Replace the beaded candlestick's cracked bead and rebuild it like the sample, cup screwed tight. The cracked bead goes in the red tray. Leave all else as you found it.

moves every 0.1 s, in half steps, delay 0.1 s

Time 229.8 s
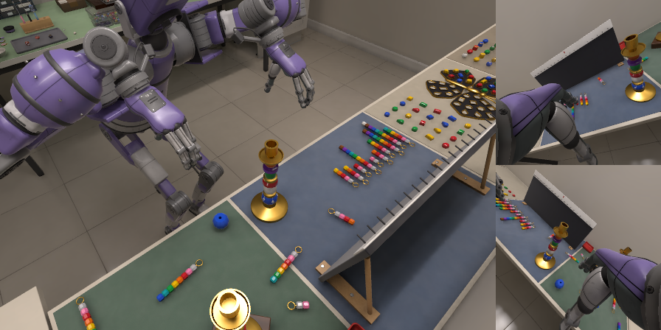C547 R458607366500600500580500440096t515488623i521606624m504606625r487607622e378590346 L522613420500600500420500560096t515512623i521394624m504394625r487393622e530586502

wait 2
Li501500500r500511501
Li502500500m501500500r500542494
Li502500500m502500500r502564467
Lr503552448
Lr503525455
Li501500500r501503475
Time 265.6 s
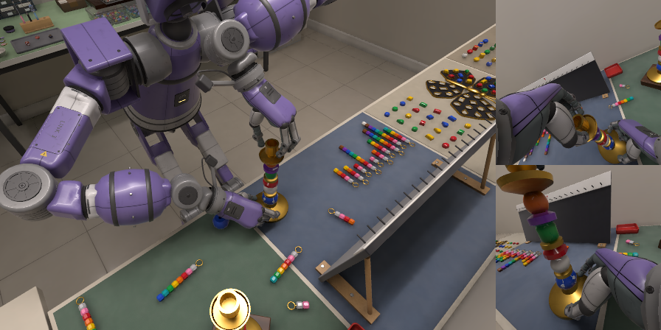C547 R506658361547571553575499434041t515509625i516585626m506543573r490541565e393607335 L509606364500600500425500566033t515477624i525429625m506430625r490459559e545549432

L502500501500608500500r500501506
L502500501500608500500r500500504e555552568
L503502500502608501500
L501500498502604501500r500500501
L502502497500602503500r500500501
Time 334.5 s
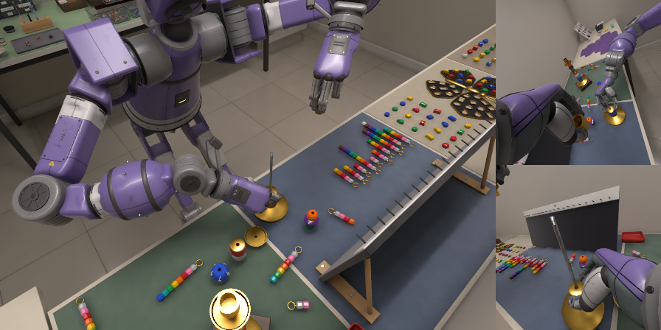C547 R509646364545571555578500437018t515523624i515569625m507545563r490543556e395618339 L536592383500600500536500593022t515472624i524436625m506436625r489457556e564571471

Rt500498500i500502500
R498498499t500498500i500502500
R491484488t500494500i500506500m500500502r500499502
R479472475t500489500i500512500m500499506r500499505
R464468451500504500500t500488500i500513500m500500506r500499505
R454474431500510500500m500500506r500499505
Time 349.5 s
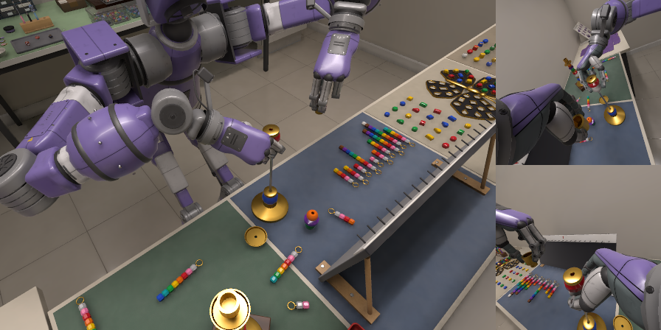C547 R509606364546571553576500434018t515523624i516566625m507545563r489542556e399595332 L536592383500600500536500593022t515472624i524436625m506436625r489457556e564571471

R501514498
R500518500
R499526502
R500536500
R500542500
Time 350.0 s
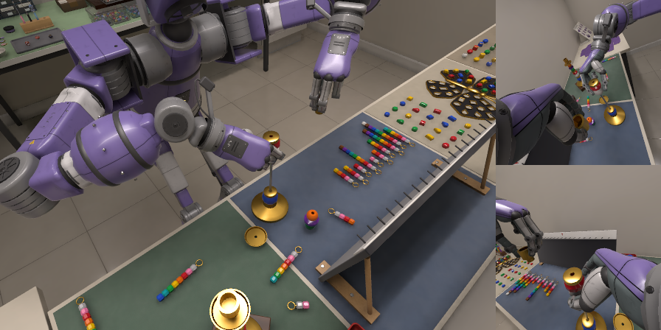C547 R509611364546571553576500434018t515523624i516566625m507545563r489542556e398597332 L536592383500600500536500593022t515472624i524436625m506436625r489457556e564571471

R500544500
R500544500
R500548500
R499564502e490524507
R499578502
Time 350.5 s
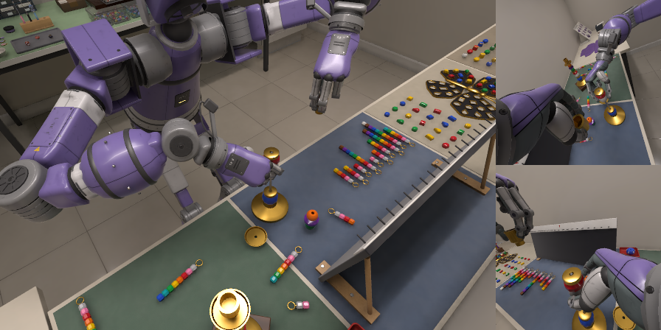C547 R509625364546571553576500435018t515523624i516566625m507545563r489542556e396604334 L536592383500600500536500593022t515472624i524436625m506436625r489457556e564571471

R498580499
R498568499
R500548500
R500528500
R500512500
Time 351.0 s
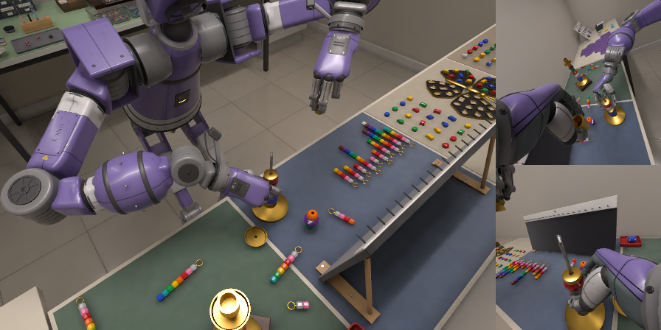C547 R509641364546571554576500435018t516523624i516566625m507545563r489542556e395612336 L536592383500600500536500593022t515472624i524436625m506436625r489457556e564571471

hold
hold
R500500500499496502500t501509498i501492498r500501500
R500500500499494502500t500503499i500497499
R501500498500496500500t500499500i500501500r500499500
Rt500499500i500501500r500499500
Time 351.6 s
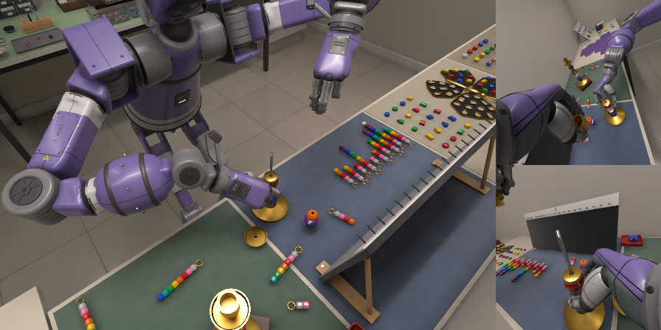C547 R509642364545571554577500436019t516523624i515567625m507545563r489543556e395611336 L536592383500600500536500593022t515472624i524436625m506436625r489457556e564571471

Rt500498500i500502500
R498498499t500498500i500502500
R492486491t500494500i500506500m500499502r500500502
R483474480t500494500i500508500m500499506r500499505
R477466463t500496500i500507500m500498507r501499505
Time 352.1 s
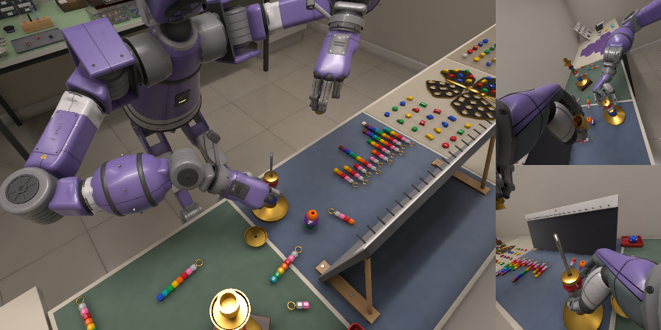C547 R508640362545571554577500437025t516518624i515572625m507544564r489542557e394610336 L536592383500600500536500593022t515472624i524436625m506436625r489457556e564571471

R482468450m499499507r501499506
R509502447i500502500m499500506r500499505e504486495
R540542452500502500500e536508492
R559562464r500500502e555528493
R567560467500504500500m500500501
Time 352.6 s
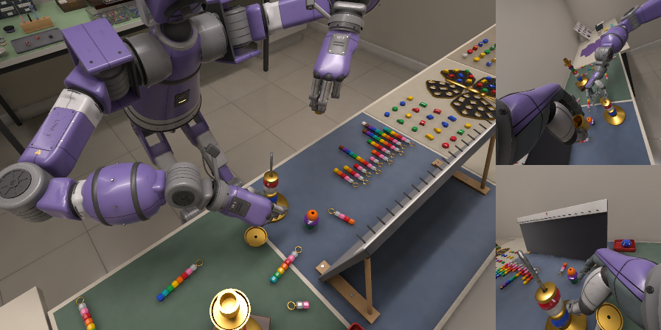C547 R513643349545571554577500436031t516515624i515578625m506544573r490540565e397608335 L536592383500600500536500593022t515472624i524436625m506436625r489457556e564571471

R570552472
R571546478
R559532484
R540520490500504500500
R521510495
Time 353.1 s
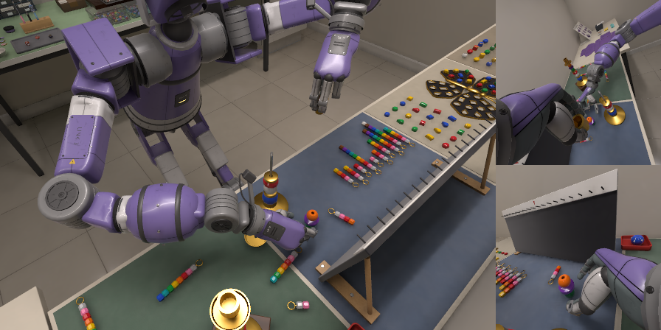C547 R529653344546571554576501435030t516515624i515578625m506543574r490540566e413614335 L536592383500600500536500593022t515472624i524436625m506436625r489457556e564571471

hold
hold
hold
hold
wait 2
R510514510t500505500i500495500
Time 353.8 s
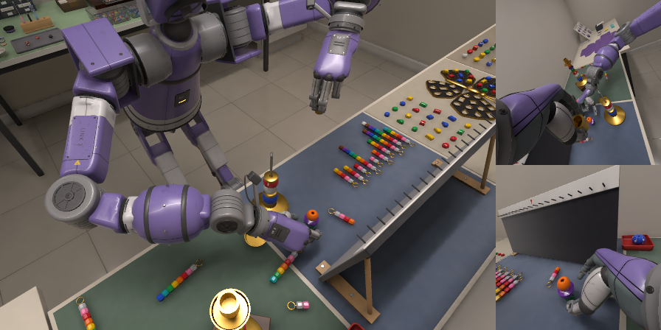C547 R530653344546571553575500434030t516515624i515578625m506543574r490540566e414615335 L536592383500600500536500593022t515472624i524436625m506436625r489457556e564571471

R519528521
R521534525
R517526520t500504500i500495500
R511516513t499504500
Rt499504500i499496500
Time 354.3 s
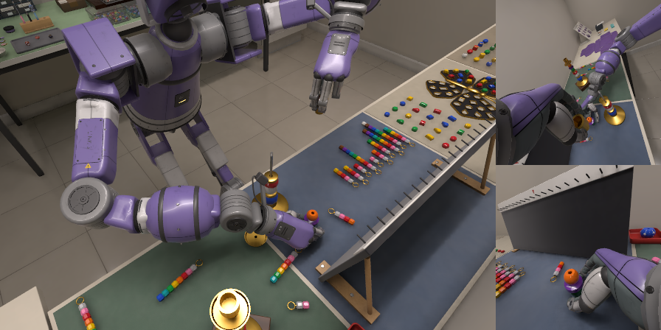C547 R534660349546571554575500434021t516522624i515571625m506543574r490540566e418620337 L536592383500600500536500593022t515472624i524436625m506436625r489457556e564571471

Rt500504500i500495500
R500500500t500504500i500495500
Rt500505500i500495500 Lt502490498m501504499
Rt500505500i500495500
Rt500500499i500497500
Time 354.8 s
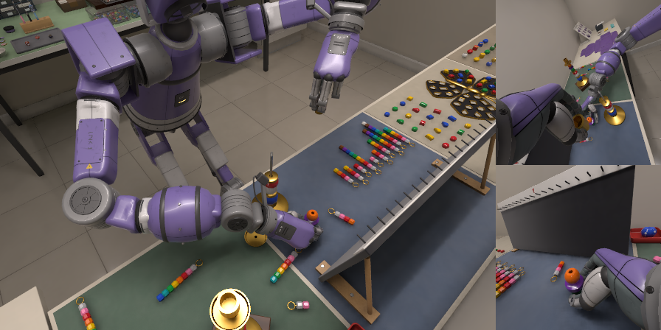C547 R534660349547571553575500434013t515527625i515566626m506543574r490540566e418620337 L536592383500600500536500593022t515472624i524436625m507435626r489457556e564571471

Rt500504499i500495499
Rt500508498i501492498m500500498r500500498
Rt501513497i502489496m500500497r500500497
Rt501512497m500500497
R500496500t501513497i501489497m500500497r500500497
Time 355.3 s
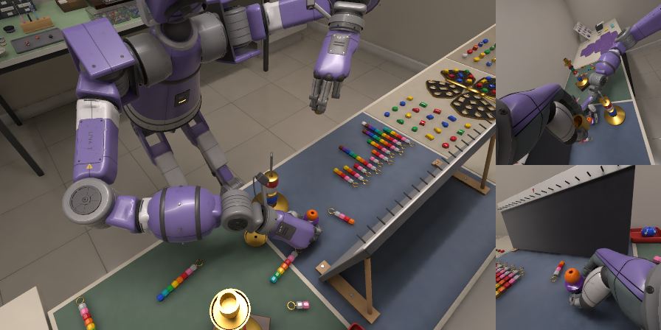C547 R534660349546571553575500434011t515527624i516564625m506543571r490540563e418620337 L536592383500600500536500593022t515472624i524436625m507435626r489457556e564571471

R500476500i501489497m500500497r500500497
R499452502m500500497e497472488
R491422506t501512497i502488497m500500497r500500497
R482402511
R473394517m500500497r500501497
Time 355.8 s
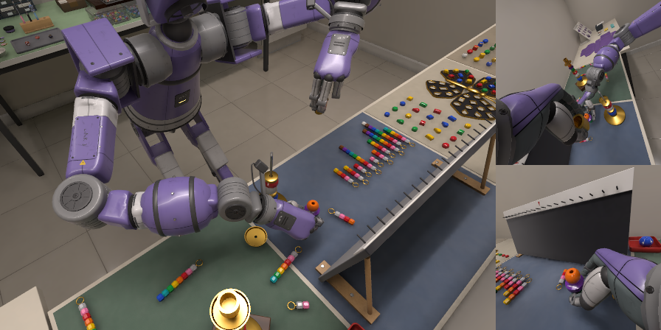C547 R532645350547571553575500434011t515528624i515565625m506544567r490540559e416613335 L536592383500600500536500593022t515472624i524436625m507435626r489457556e564571471

R466394520
R463396523m500500497e472448487
R463394523500498500500m500501498r500501499e477442488
R463394523
R462404524
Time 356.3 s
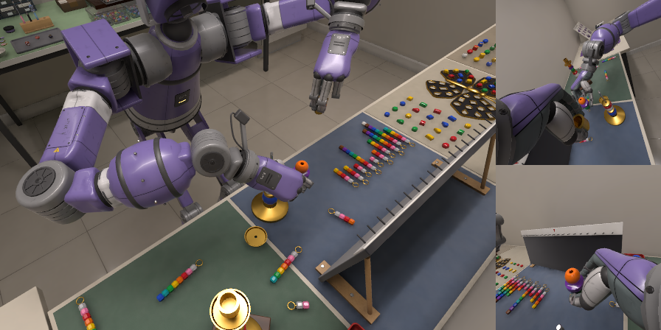C547 R524620355547571553575500434011t515528624i515565625m506544563r490542557e410602332 L536592383500600500536500593022t515472624i524436625m507435626r489457556e564571471

R454422528m500501499r500501499
R446454532
R450482530
R459500525
R478504513
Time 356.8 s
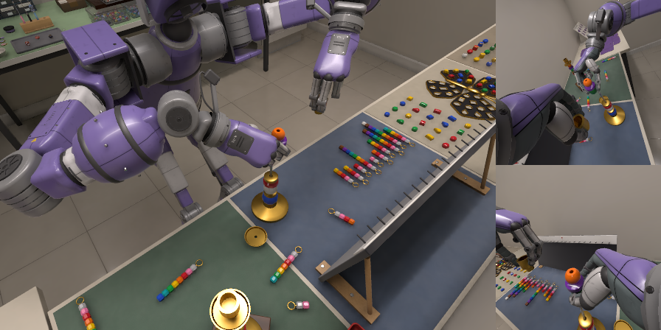C547 R510606363547571553575500434012t515528624i515565625m506545562r490543555e400595332 L536592383500600500536500593022t515472624i524436625m507435626r489457556e564571471

R492502504
hold
hold
hold
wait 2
R500504500
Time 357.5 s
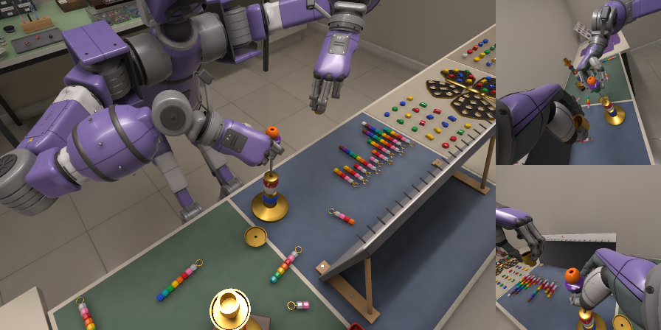C547 R509606364546571553575500434012t515528624i515565625m506545562r490543555e399595332 L536592383500600500536500593022t515472624i524436625m507435626r489457556e564571471

R500508500
R500512500
R500518500e496502502
R500530500e493506502
R500538500
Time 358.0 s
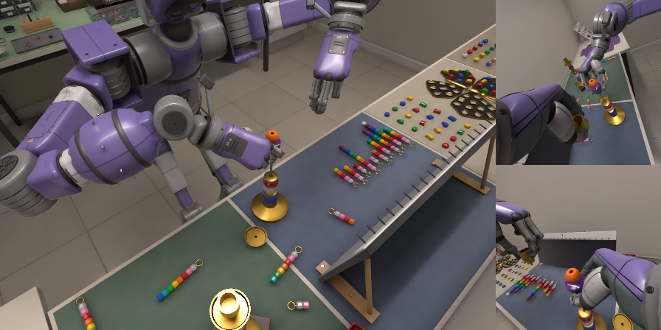C547 R509611363546571553575500434012t515528624i515564625m506545562r490543555e398596332 L536592383500600500536500593022t515472624i524436625m507435626r489457556e564571471

R499544502
R500546500
R500552500
R500554500
R500544500
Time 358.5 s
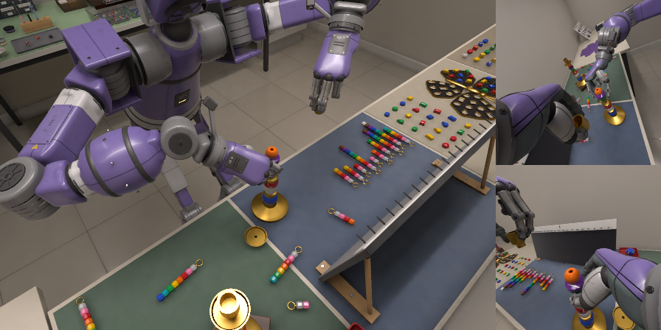C547 R509624364546571554576500434012t515528624i515565625m506545562r490543555e396603334 L536592383500600500536500593022t515472624i524436625m507435626r489457556e564571471

R500528500
R500514500
hold
hold
R500500500500496500500t502509498i501491498
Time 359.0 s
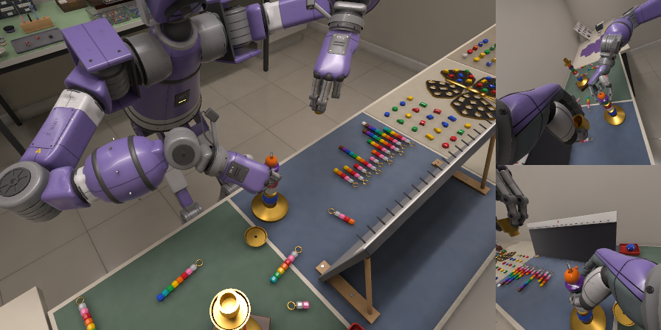C547 R509627364546571554575500434012t515528624i515564625m506545562r490543555e396605334 L536592383500600500536500593022t515472624i524436625m507435626r489457556e564571471

R501500498500494500500t500503499i500497499
R501498498500496500500t500499500i500501500
Rt499499500i500501500
R500500500t500498500i500502500
R498498499t500498500i500502500
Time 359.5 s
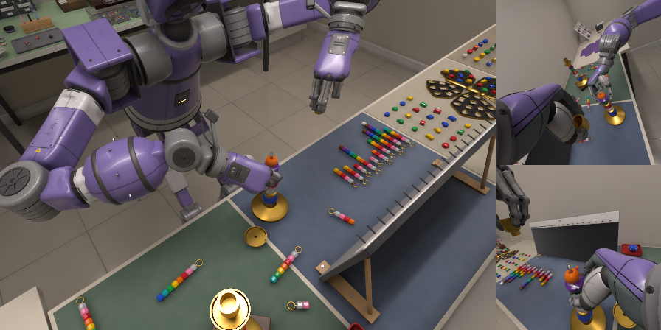C547 R509627364545571555577500437015t515526624i515566626m506545562r490543555e396604334 L536592383500600500536500593022t515472624i524436625m507435626r489457556e564571471

R490486490t500494500i500506500m500499502r500499502
R478472476t500490500i500511500m500499505r500499505
R466468458t500486500i500515500m500499506r500497506
R458478442t500483500i500517500m500500506r500498506e447468511
R462522440t500482500i500517500m500500506r500499505
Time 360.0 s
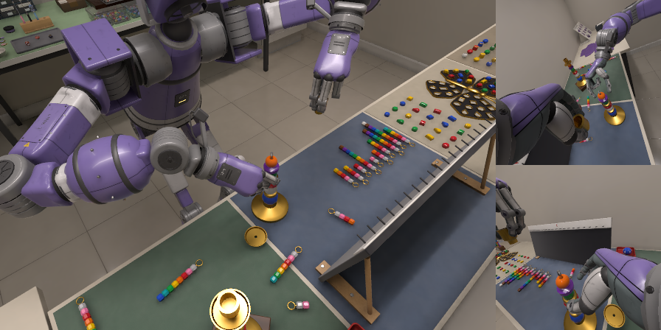C547 R503622355545571555577500437037t515511625i515583626m506544569r490540562e388599335 L536592383500600500536500593022t515472624i524436625m507435626r489457556e564571471

R473566445500502500500i500512500m500500505r500500504
R481590449
R481592449500502500500m500500502
R481592449500504500500r500500501
R481588451
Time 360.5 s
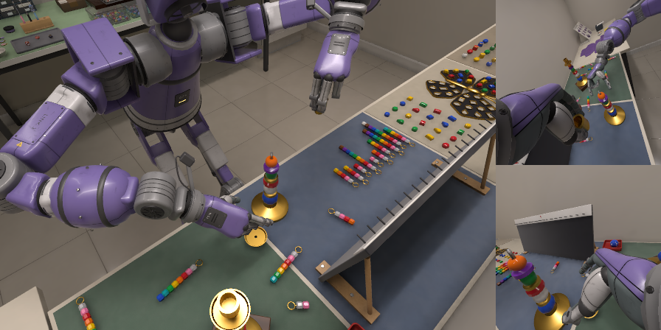C547 R497643341546571554576500435056t515498624i515595626m506544574r490540566e382604339 L536592383500600500536500593022t515472624i524436625m507435626r489457556e564571471

R484568464
R491546476499502502500
R495524486
hold
hold
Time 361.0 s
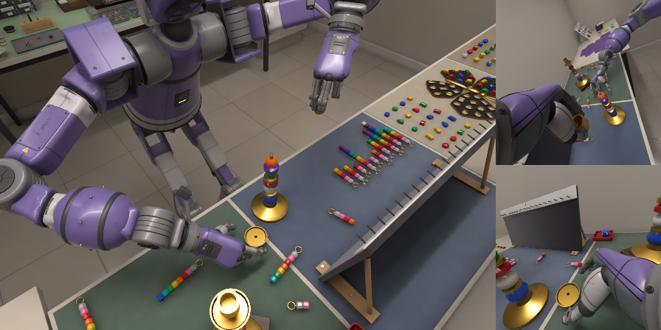C547 R495654335546571553575500434056t515498624i515595626m506544574r490540566e381608340 L536592383500600500536500593022t515472624i524436625m507435626r489457556e564571471

hold
hold
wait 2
R510514510t500505500i500497500e511502496
R519528521e519510494
R524534525i500497500e518514496
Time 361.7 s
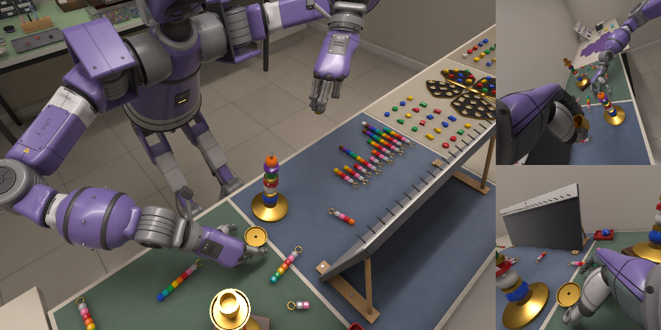C547 R496656337546571553575500434053t515501625i515593626m506544574r490540566e382608339 L536592383500600500536500593022t515472624i524436625m507435626r489457556e564571471

R519528521501500498500t500504500i500497500
R511516513t500504500
Rt500504500i500497500
Rt500504500i500497500
Rt500504500
Rt500504500i500497500
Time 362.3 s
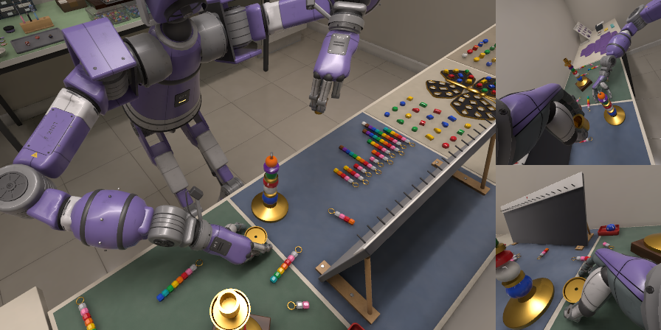C547 R499660340547571553575500434043t516508624i515587626m506544574r490540566e386611339 L536592383500600500536500593022t515472624i524436625m507435626r489457556e564571471

Rt500504500i500497500
Rt499504500
Rt499504500i499497500
Ri499497500
Rt500503500
R500502500t499503500i500497500
Ri500497500
Rt499504500i500497500
Ri500497500
Ri500496500 Lt500490497i499504498m499505498
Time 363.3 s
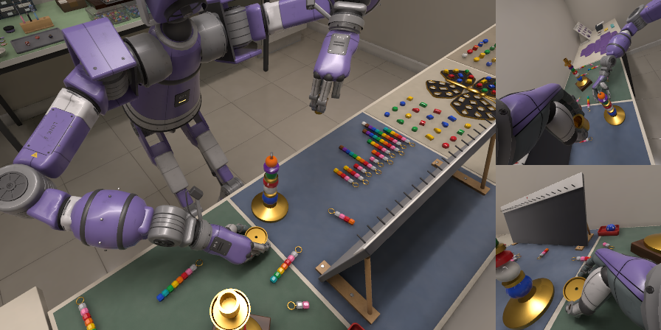C547 R499660340547570553575500434035t516513625i515583626m506544574r490540566e386611339 L536592383500600500536500593022t515472624i524436625m507435626r489457556e564571471

Rt499504500
Rt499499500i500500499
R500498500t499504499i500497499r500500499
R500482500t500508499i501492499m500500497r500500497
R502460501t500512498i501489499
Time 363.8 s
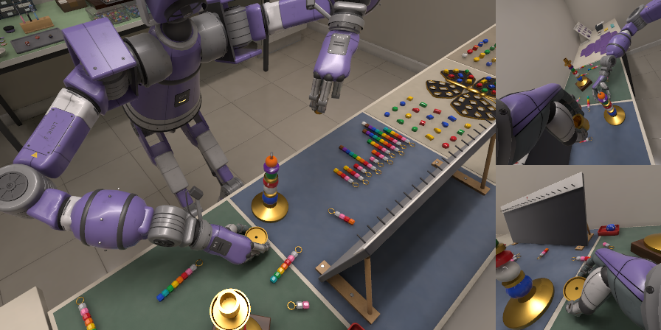C547 R499660340546571554575500434033t515515624i515582625m506544574r490540566e385610339 L536592383500600500536500593022t515472624i523435625m506436625r489457556e564571471

R504434505m500500497r500500497
R504414508t502512498i501488499m500500497r500500497
R507402515m500500497
R509400522m500500497r500500497
R511400526t501511499m500500497r500500497
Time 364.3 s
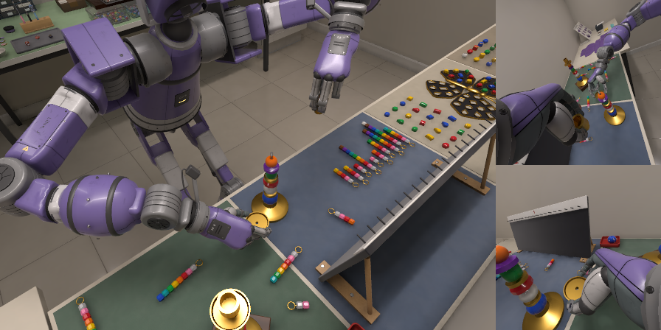C547 R500642342547571553575500434031t516516624i515581625m506544569r490540561e384605338 L536592383500600500536500593022t515472624i523435625m506436625r489457556e564571471

R511406526e513468489
R511404526m500500497r500501498e514464488
R513404527e519464487
R513410532t500512498m500500497r500501498
R517422537
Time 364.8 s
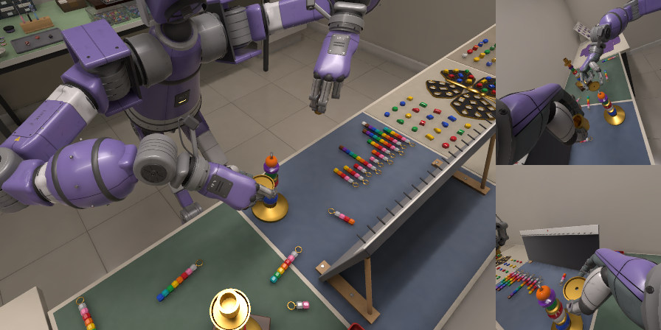C547 R503614350547571553575500434031t516516624i515580625m506544565r490541558e389595334 L536592383500600500536500593022t515472624i523435625m506436625r489457556e564571471

R520454547
R524484552m500501499r500502499
R523500549
R517506537
R508504523
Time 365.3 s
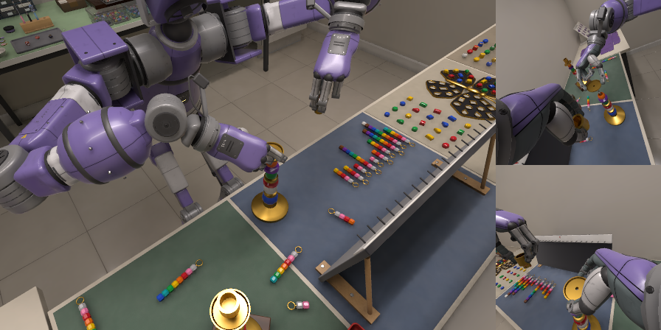C547 R509606362546571553575500434032t515516624i515580625m506545563r490543556e398593332 L536592383500600500536500593022t515472624i523435625m506436625r489457556e564571471

hold
R500500500
hold
hold
hold
hold
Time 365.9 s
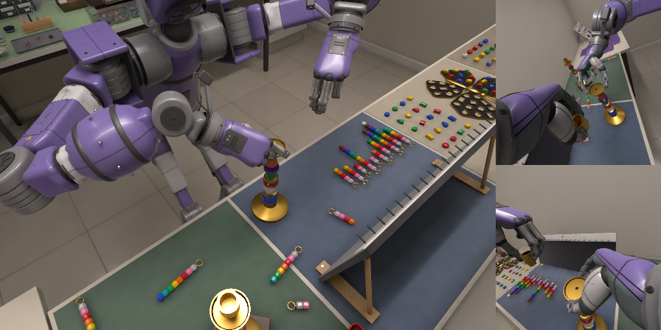C547 R509607364546571553575500434032t515516624i515580625m506545563r490543556e398594332 L536592383500600500536500593022t515472624i523435625m506436625r489457556e564571471

R499502502
R498506503
R499512502
R499516502
R499518502t502512499
R500518500
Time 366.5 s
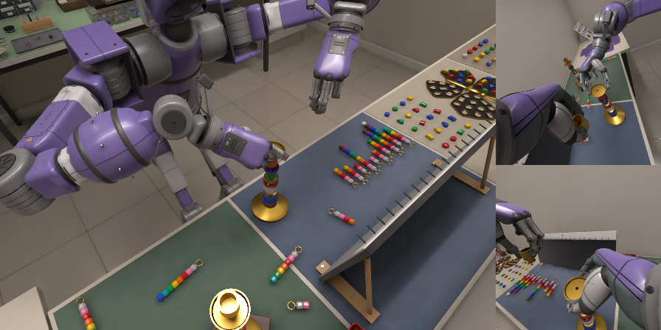C547 R509609364547571553575500434032t515516624i515580625m506545563r490543556e398595332 L536592383500600500536500593022t515472624i523435625m506436625r489457556e564571471

R500516500
R500514500
R500510500
hold
hold
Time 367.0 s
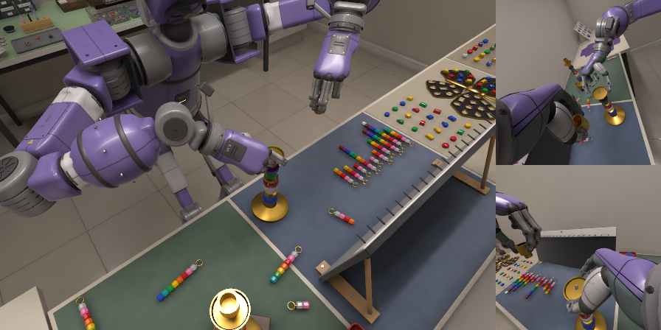C547 R509613364547571553575500434032t516516625i515580625m506545563r490543556e397597332 L536592383500600500536500593022t515472624i523435625m506436625r489457556e564571471

hold
R500498500500496500500t500506500i500494500 L497502498500486500500
R501498498500492500500t500499500i500499500 L490504493500470500500
Ri500501500 L483504490500452500500
Rt500499500i500502500 L479506487500438500500
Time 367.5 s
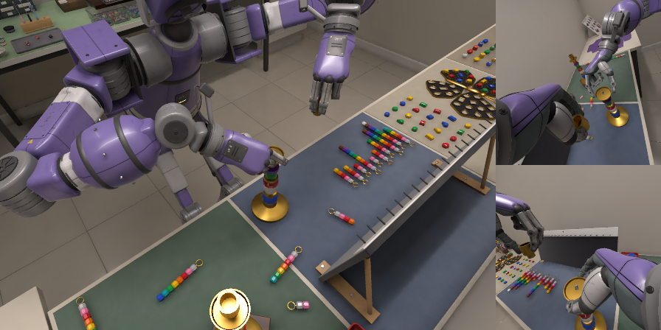C547 R509612364545571555578500437034t516514625i515581625m506545563r490543556e397597332 L534593382500600500516500599022t515472624i523435625m506436625r489457556e564569471

Rt500499500i500502500 L476506485500430500500e491464478
R498498499t500498500i500503500 L475506484500426500500e486454465
R492488491t500493500i500505500m500499504r500498504 L476506482498424499500t499491498i499504500m500506498
R483480480t500494500i500503500m500498507r500497506 L476508482498424499500
R470490466m500499508r500498507e461484509 L475508484499424502500
